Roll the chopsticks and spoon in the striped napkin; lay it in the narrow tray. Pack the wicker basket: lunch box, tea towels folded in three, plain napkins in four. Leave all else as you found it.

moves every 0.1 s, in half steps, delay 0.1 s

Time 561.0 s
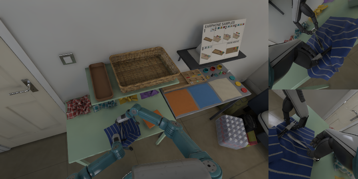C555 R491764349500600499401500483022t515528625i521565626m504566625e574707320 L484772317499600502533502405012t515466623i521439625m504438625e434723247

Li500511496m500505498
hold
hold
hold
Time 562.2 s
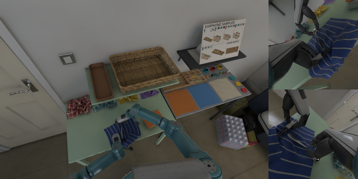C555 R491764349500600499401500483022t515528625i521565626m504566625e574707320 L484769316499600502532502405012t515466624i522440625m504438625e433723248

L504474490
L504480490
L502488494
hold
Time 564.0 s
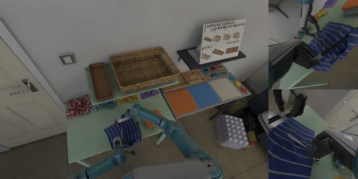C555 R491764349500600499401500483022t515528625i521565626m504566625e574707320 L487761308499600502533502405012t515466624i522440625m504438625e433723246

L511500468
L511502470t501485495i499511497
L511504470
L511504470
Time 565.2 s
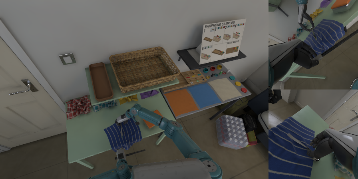C555 R491764349500600499401500483022t515528625i521565626m504566625e574707320 L494764289499600502532502405012t515466624i521440625m504438625e434727238

hold
hold
hold
hold
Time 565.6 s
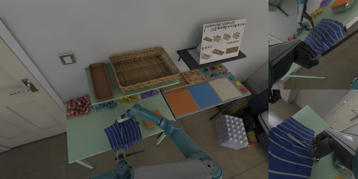C555 R491764349500600499401500483022t515528625i521565626m504566625e574707320 L494764289499600502533502405012t515466624i521440625m504438625e434727238

hold
hold
hold
hold
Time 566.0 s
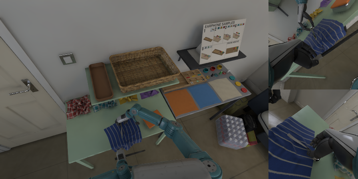C555 R491764349500600499401500483022t515528625i521565626m504566625e574707320 L494764289499600502533502405012t515466624i521440625m504438625e434727238

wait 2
R498506500t500502500i500499500m500498500 L488498504
R496510500t500503500i500497500m500497500 L472498511
R494516500t500505499i500497499m500499499 L458496515
R494518500t500503500i500497500m500498500 L450496517
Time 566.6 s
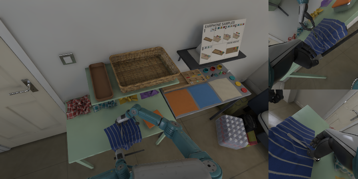C555 R490765349500600499401500483020t515529625i521564626m504564625e574707319 L491764290499600502533502405012t515466624i521440625m504438625e432726237

R496518500t500503499i500498499 L442496519
R496516500t500507498i500495499m500497499 L435496524
R498516502t500501500i500499500m499500500 L431494526
R498516502t500503499i500498499m500499499 L431494524e454452483
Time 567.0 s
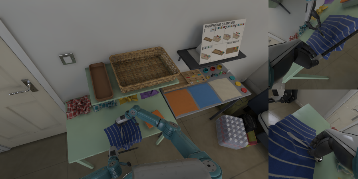C555 R489768349500600499401500483012t516534624i521560625m504562625e571708318 L479763294499600502532502405012t515466624i521440625m504438625e423719234

R500512500t500496501i500502501m500500501 L433494524
R500508498 L437494523
R500504500 L444496519
L450496517
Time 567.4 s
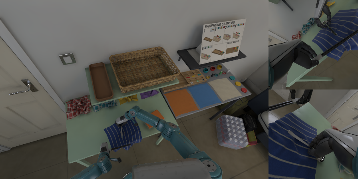C555 R489771349500600499401500483012t515534624i521561625m504562625e570709317 L465762299499600502533502405012t515466624i521440625m504438625e415710230

L460496513
R500500500 L472498509
L486500504
hold
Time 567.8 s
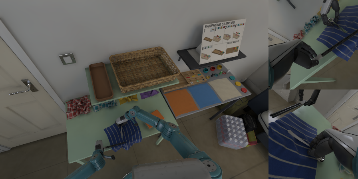C555 R489771350500600499401500483014t515532624i521561626m504561626e570709317 L456761302499600502532502405012t515466624i521440625m504438625e411705227

hold
Rt500502501i500498500m500498500
Rt500503499i500497499m500498499
Rt500502500i500498500m500498500
Rm500499500
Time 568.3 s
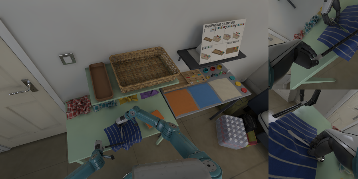C555 R489771349500600499401500483010t516534624i521559625m504560625e570709317 L456761302499600502533502405012t515466624i521440625m504438625e411705227

Rt500501500i500498500m500498500 Lt503485495i499512495m500505499
Rt500502499
Rt500508498i500494498m500497499
Rt500499500i500499500m499500500
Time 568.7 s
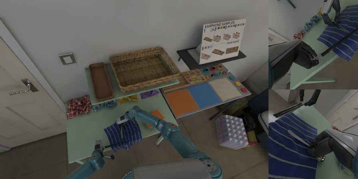C555 R489771350500600499401500483006t516536624i521557625m504558625e570709317 L456761302499600502533502405012t516466624i521440625m504439625e411705227

Rt500504499i500497499m500498499
Rt501508497i500494498m500497499
Rt501513496i499492497m501495498
Rt501513495i499492496
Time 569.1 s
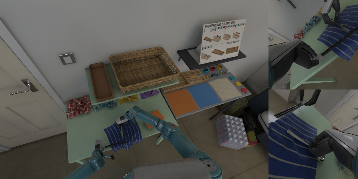C555 R489771350500600499401500483000t516542622i521553624m504555624e570709317 L456761302499600502533502405012t516466624i521440625m504439625e411705227

Rt501508497i499494498
Rt501507497
Rt502507497m500498499
R500496500t500493503i501502501m499502502
